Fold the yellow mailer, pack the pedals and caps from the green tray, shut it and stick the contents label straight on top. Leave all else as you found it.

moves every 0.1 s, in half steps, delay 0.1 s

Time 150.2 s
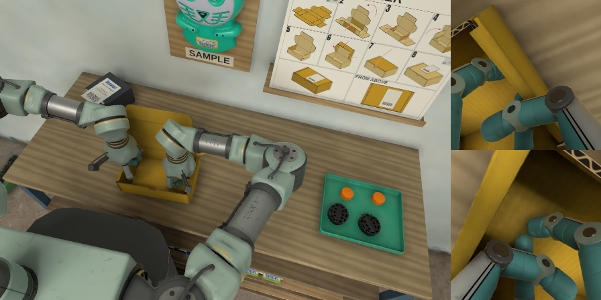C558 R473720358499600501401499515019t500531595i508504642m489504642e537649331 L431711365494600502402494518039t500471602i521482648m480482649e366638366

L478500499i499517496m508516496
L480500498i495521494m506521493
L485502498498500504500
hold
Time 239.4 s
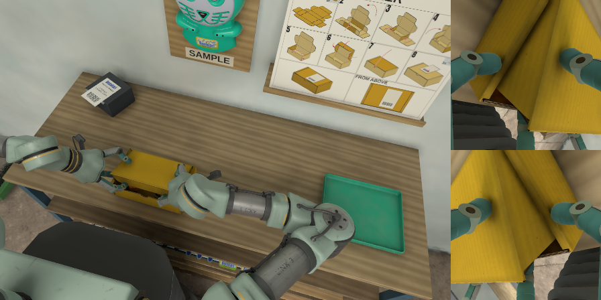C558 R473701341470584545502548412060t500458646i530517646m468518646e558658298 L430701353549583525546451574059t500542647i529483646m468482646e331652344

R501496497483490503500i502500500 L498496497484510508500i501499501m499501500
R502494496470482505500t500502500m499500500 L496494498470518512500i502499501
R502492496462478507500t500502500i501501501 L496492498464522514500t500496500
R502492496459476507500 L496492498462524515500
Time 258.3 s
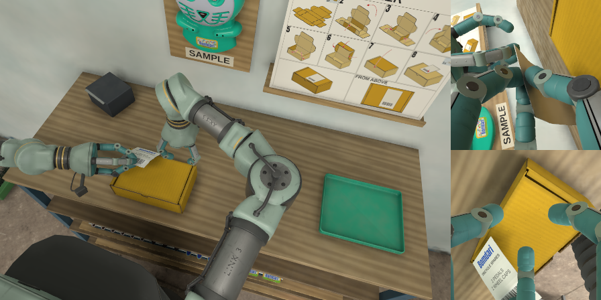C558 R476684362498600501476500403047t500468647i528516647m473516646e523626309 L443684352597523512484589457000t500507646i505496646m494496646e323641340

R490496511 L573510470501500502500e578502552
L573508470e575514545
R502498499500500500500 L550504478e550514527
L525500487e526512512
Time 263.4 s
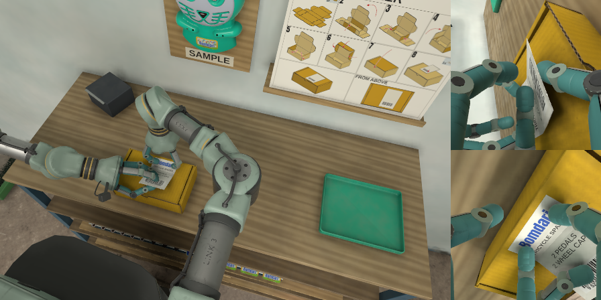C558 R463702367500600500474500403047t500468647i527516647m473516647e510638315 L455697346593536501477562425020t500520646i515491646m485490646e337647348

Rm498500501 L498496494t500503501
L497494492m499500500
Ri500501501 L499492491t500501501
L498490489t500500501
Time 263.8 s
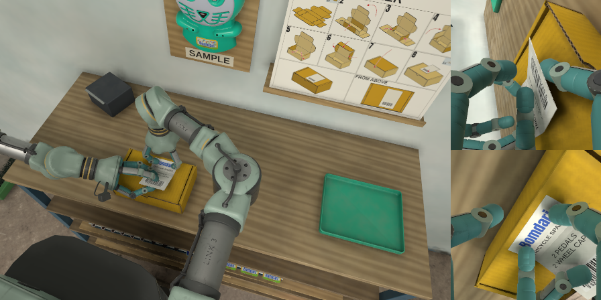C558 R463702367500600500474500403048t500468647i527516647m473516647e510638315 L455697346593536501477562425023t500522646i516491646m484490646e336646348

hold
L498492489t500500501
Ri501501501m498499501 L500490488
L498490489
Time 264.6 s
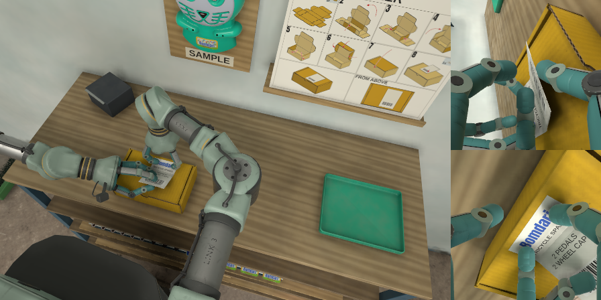C558 R463702367500600499474499403048t500468647i527517646m473516646e510638315 L455695345593536501477562425022t500519647i516491646m484490646e336645348

R503514498 L499488487
Rm498499501 L499490487
Ri501499501 L497492492
L500494496t500499499
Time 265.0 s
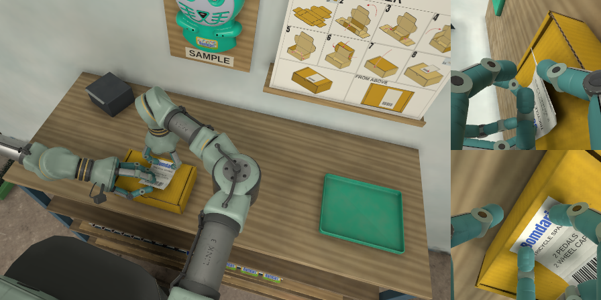C558 R463702367500600500474500403047t500468647i527516646m472516646e510638315 L454694343593536500477562425022t500520647i516491646m484490646e336643348

L498492497
L496488493
L493488493
hold
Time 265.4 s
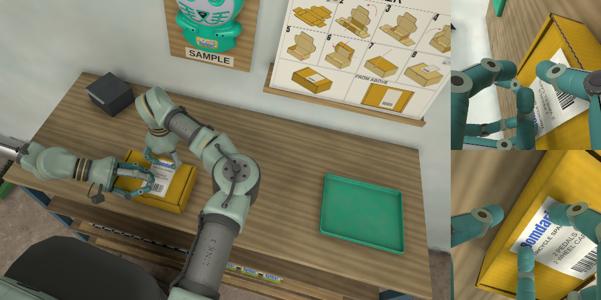C558 R463702367500600500474499403048t500468647i527516646m472516646e510638315 L453692342593536500477562425022t500519646i516491646m484490646e335642347

hold
hold
Ri502499502
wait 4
R503500498 L471490506t500509500i508495500m492496500
R502488496 L439480515t500517500i516491500m485492500
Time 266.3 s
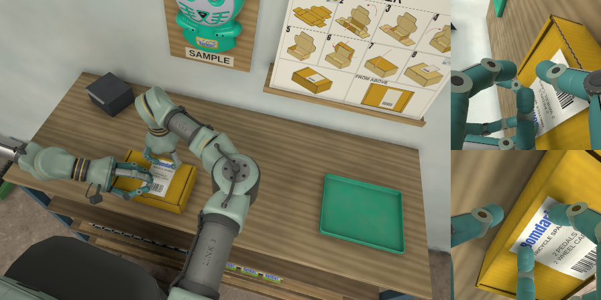C558 R463702367500600499474499403047t500468647i527516647m472516646e510638315 L453692342593536500477562425022t500519646i516491646m484490646e334642347

R502480496i503498501m499499501 L408466523t500524500i522487500m479488500
R499476491 L398456522
R495478477i500500499m502500500 L393446522t500510500
R491486459503500501500i498501499m502501499 L391440526
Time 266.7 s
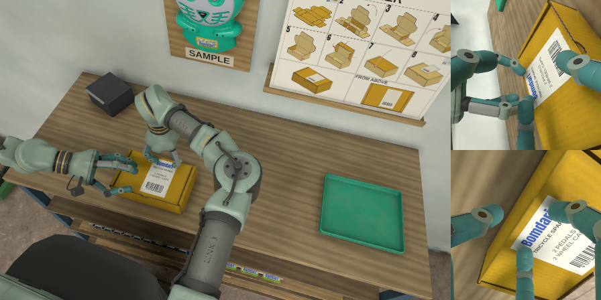C558 R463700367500600500474500403049t500468647i529514648m471515647e510636315 L440688346593536500477561425065t500542646i535480647m465480647e320639338

R484494434504500500500 L391436529m498499500
R481496417 L394438527
R480500411503500498500 L422454519
R480506420 L454472510
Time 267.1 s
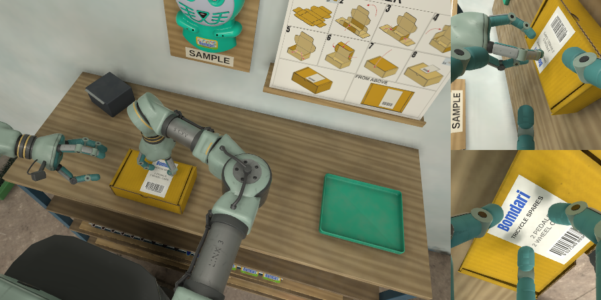C558 R460698356500600502474502403047t500468647i528515647m473516647e517636312 L418676351593536500477562425073t500545646i539477646m461478646e302634318

R487520446502500499500e513524494
R496530474e503532498 L498494501e499502503
R500530493 Le502500503
R502518499
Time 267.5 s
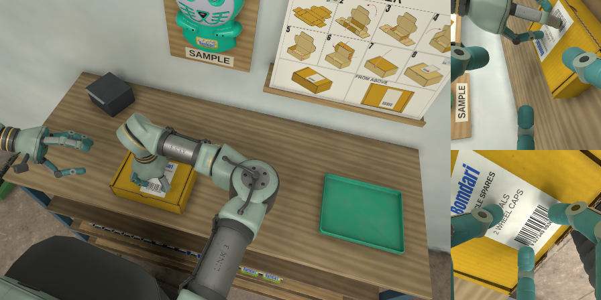C558 R458702348501600503474504403047t500468647i528516647m473516647e519639312 L414675352593536500476562425074t500545646i539477646m461478646e301635317

R501514497
hold
hold
Rm499500501
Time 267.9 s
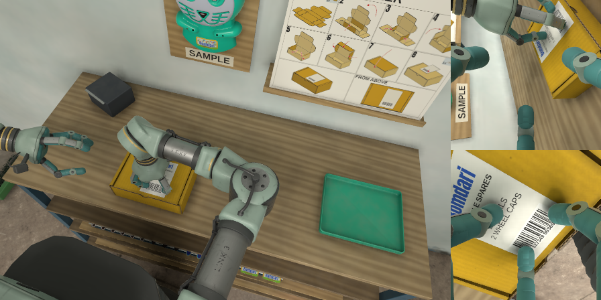C558 R458703348501600504474504404047t500468647i528515646m473516646e518640312 L414674352593536500477562425074t500545646i539477646m461478646e301634317

hold
hold
R501490497t500495500i504503500m495502501
R506466494t500485500i513508500m486508501
R528438477t500483499i514509500m483509500
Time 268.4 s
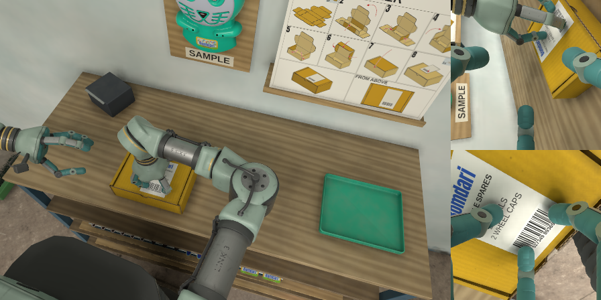C558 R458703348501600503474504404048t500468647i528516646m473516646e518640312 L414674352593536500477562425074t500545646i539477646m461478646e301634317

R555420456t500491500i509505500m491505500
R576414438t500499500i502501500m498501499
R584414431
R585416432
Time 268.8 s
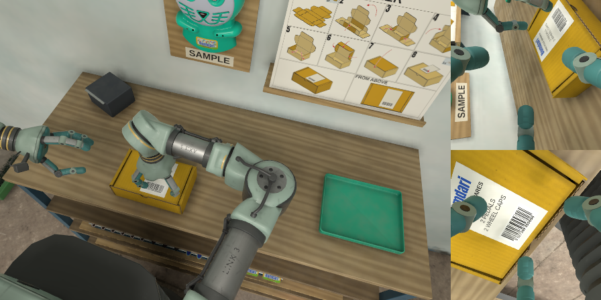C558 R465691342501600504474504403077t500454646i540523647m459523647e527632307 L414674353593536500477562425074t500545646i539477646m461478646e301634317

R580420435m501500500
R561438450
R539458468
R518480484
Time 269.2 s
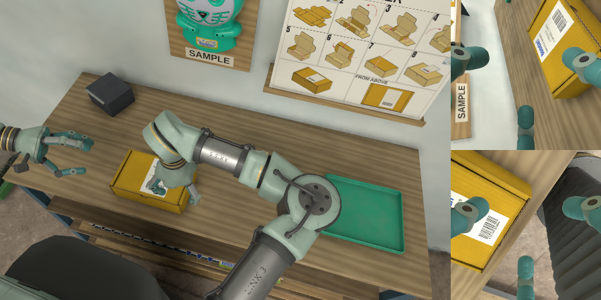C558 R479677331501600504474504404074t500455647i539523647m461523646e540623296 L414674352593536500477562425074t500545646i539477646m461478646e301634317

R507492493
hold
hold
hold
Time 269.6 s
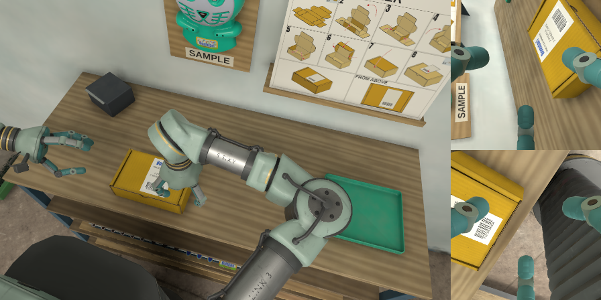C558 R481675330501600503474503403074t500455647i539523647m461523646e542621294 L414674353593536500477561425074t500545646i539477646m461478646e301634317

hold
hold
hold
hold
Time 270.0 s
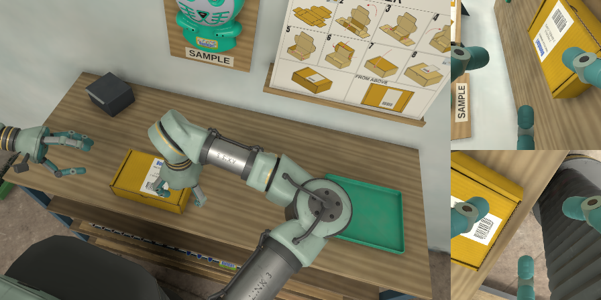C558 R481675329501600503474503403074t500455647i539523647m461523646e542621294 L414674352593536500477562425074t500545646i539477646m461478646e301634317

hold
hold
hold
hold
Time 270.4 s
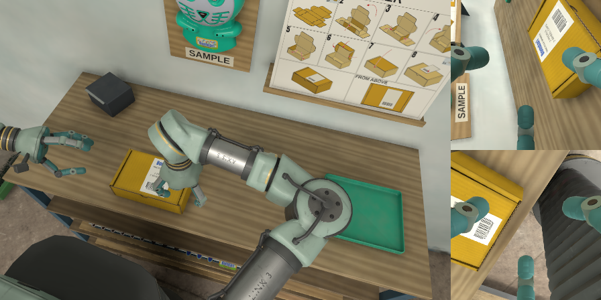C558 R481675329501600503474503403074t500455647i539523647m461523646e542622294 L414674352593536500477562425074t500545646i539477646m461478646e301634317

done
